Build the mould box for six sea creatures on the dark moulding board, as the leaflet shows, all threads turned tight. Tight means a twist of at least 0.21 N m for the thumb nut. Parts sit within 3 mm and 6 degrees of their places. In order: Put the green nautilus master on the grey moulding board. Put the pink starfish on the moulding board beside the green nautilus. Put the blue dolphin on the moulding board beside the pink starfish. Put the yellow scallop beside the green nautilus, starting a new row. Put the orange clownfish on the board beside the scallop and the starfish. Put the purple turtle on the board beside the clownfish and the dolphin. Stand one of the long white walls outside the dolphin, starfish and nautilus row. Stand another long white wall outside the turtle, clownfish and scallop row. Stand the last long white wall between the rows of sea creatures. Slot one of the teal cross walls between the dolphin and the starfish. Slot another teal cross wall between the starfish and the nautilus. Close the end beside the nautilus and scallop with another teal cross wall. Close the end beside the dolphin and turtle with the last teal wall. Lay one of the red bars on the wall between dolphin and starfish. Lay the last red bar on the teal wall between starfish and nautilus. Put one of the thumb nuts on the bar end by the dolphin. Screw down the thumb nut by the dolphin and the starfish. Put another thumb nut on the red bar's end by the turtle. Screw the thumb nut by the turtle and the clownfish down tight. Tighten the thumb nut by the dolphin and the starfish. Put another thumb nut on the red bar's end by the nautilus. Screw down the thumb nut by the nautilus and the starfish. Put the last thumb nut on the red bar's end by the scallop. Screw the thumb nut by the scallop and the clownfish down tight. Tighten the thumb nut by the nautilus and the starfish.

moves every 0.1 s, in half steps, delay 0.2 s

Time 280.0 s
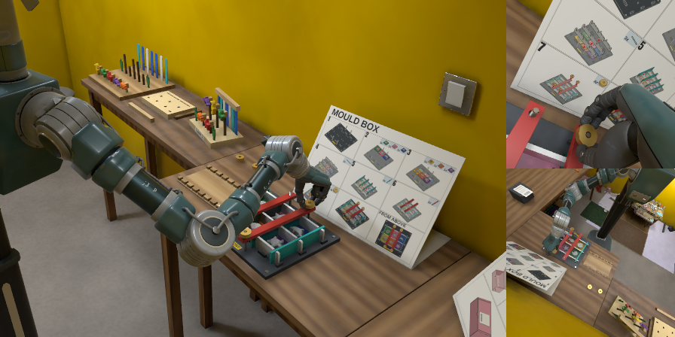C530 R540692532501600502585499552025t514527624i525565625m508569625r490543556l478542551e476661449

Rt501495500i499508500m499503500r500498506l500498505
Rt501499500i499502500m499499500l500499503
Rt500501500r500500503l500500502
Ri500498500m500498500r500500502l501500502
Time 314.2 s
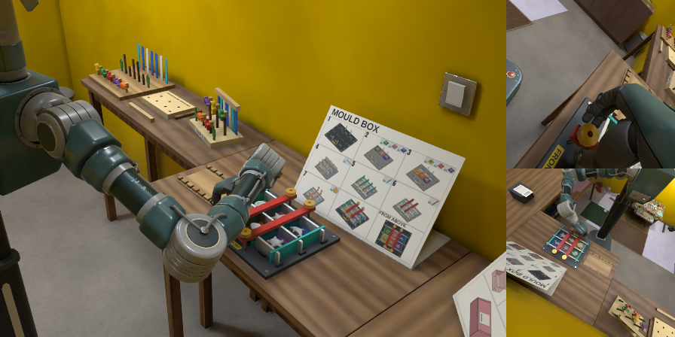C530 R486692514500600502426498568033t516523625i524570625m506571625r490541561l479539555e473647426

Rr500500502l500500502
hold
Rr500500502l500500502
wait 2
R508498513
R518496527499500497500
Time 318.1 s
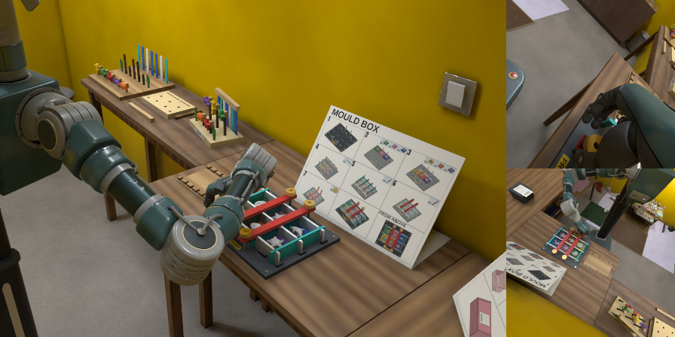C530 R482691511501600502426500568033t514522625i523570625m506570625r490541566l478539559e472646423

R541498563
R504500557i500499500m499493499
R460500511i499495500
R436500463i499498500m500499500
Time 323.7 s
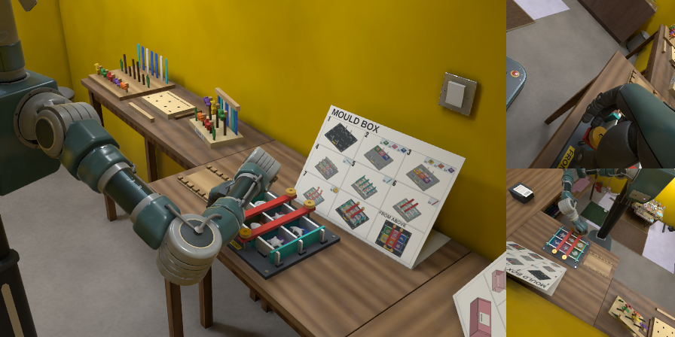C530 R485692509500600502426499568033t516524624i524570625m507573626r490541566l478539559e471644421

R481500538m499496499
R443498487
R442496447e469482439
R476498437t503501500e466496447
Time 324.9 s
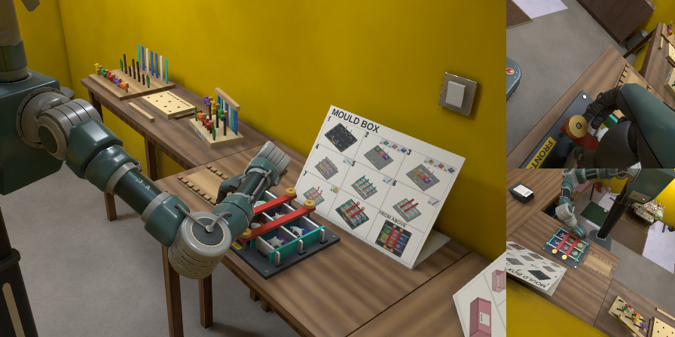C530 R489692517500600502426499568031t515524624i524571625m506570625r490541566l478539559e475649430

hold
R498500499
hold
hold
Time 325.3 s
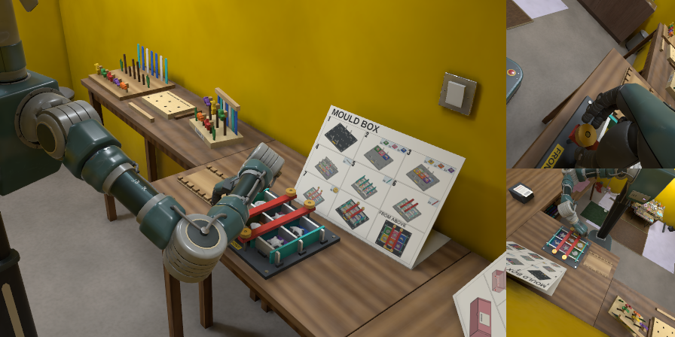C530 R486692514501600502426500568031t515524624i524570626m506570625r490541566l478539559e473648426

hold
Rt500504500i500495500m500496500
Rt500505500i500494500m500495500
R497498501t500505500i500494500m500495500
Rt500505500i500499500m500495500
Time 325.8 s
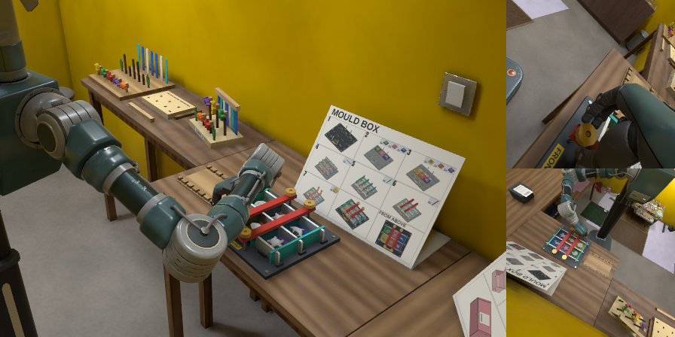C530 R486692514501600502426499568028t515525624i524568626m506568625r490541566l478539559e473648426

Rt501510497i499494498m500495498r500500499
Rt503524492i498487496m500489495r500500497l501501498
Rt503528489i498485495m500487494
Ri498484495m499487494r500500497l501501497
Rr500500497
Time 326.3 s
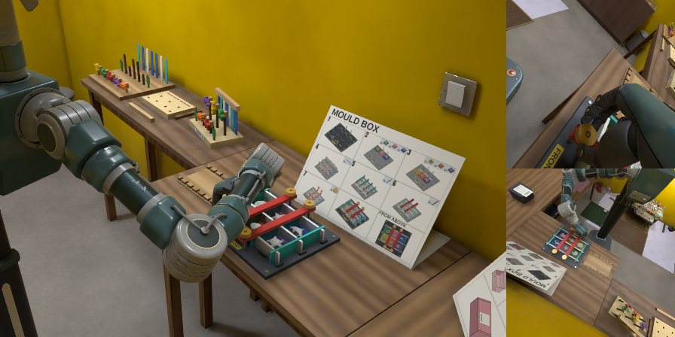C530 R486692514501600502426499568021t515529624i524566626m506565625r490541565l478539559e473648426

Ri497484495r500500497l500500498
Rt504526490m500487495r500500497l500500498
hold
Rr500500497l500501498
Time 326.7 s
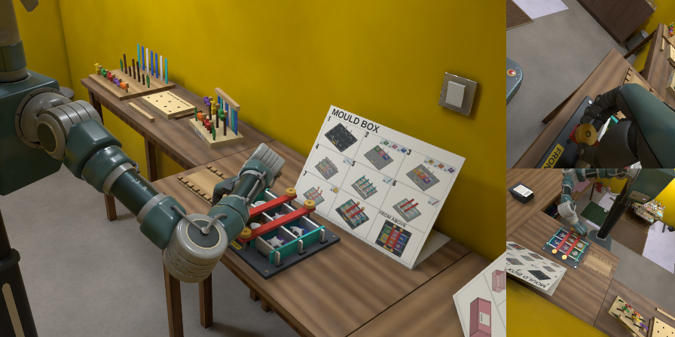C530 R486692514501600502426499568020t514530624i525565625m505565625r490541562l479540556e473648426

hold
R496498499500514500500r500501497l500501498
R496498499500532500500
R496498499500546500500
R496498499500550500500t506530488i497484494m500486494r499501499l500501498
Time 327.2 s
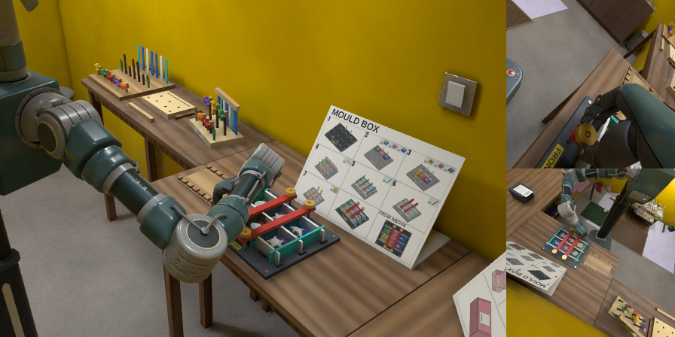C530 R486692514501600502428499570020t514529624i524565625m506565625r490541558l478541553e473648426

R497498501500552500500t508534486i497482494m499484493
R497498501498552499500t509537483i497480493m499482492r499501499
R497498501499550497500
R497498501501550498500i496480492
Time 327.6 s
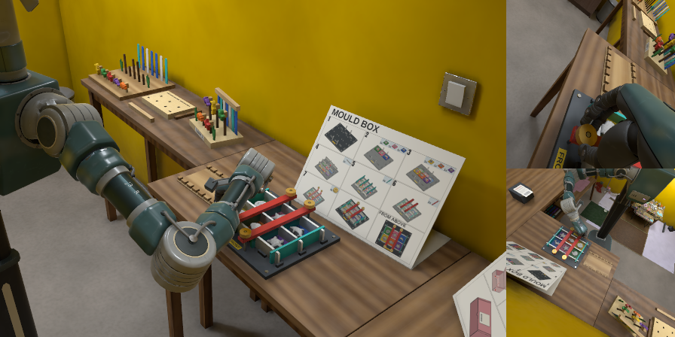C530 R486692514500600501454499589020t512529624i524564625m506565625r490542556l478542551e468648419

R497498501500550500500t510537482r500501500
R497498501500552500500
R497498501500552500500t512537482m499481491
R498498499500552500500
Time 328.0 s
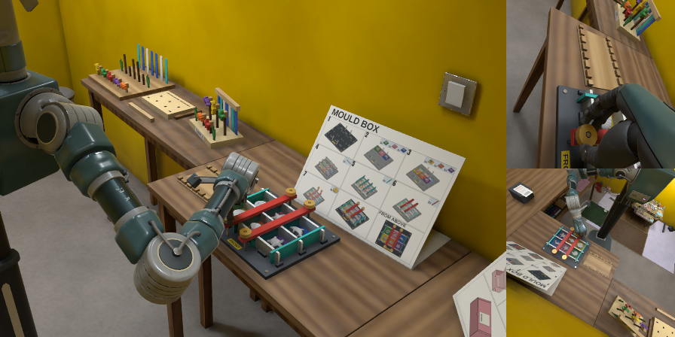C530 R486692514501600501487499599019t510530624i525563625m506565625r490543556l478542550e462650414

R500498500498538499500t514537483
hold
hold
R500498500500502500500t516537482
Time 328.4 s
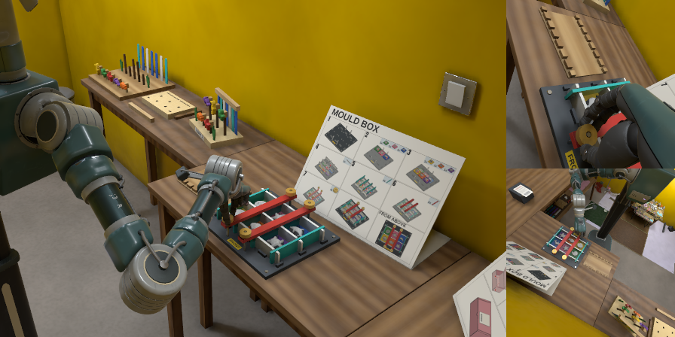C530 R485692514501600501519499598019t509530623i525563625m505565625r490543556l478542550e456655413

hold
R498498499500506500500
R497498501500522500500
R497498501500532500500
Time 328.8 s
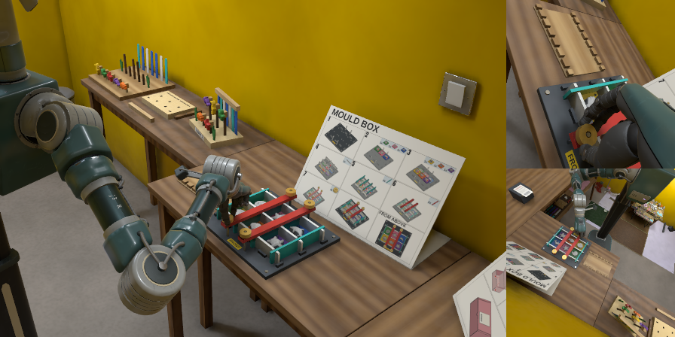C530 R485692514501600501521499598019t510530624i525563625m505565625r490543556l478542550e456655413

R497498501498526499500t516538482i496480492
hold
Rt506535483
hold
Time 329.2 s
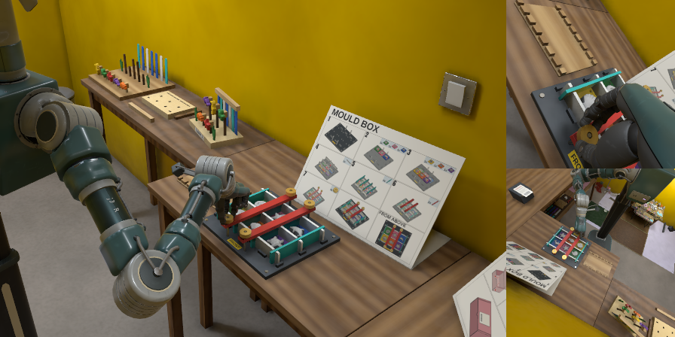C530 R485692514501600501535499594018t519531624i524562625m505566625r490543556l478542550e453658413

Rt504532487i496484494m500481492
Rt502515495i498493498m500491497
Rt501500500i501500500m500500501
Rt501499500i501501500m500501500
Rt501499500i500501500m500501500
Rt500499500i499502500m500502499
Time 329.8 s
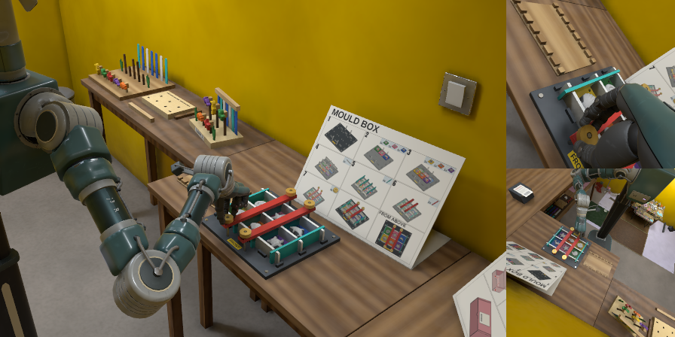C530 R485692514501600501536499593021t519529624i525563625m505567626r490543556l478542550e453658414

R500500500500500500500t500497499i499503499m500503499
Rt497491499i499508499m500507499r500498503l500498503
Rt496493500i499508500m501505500r500499503
Rt496496501i499506500m501501500r500498506l501498506
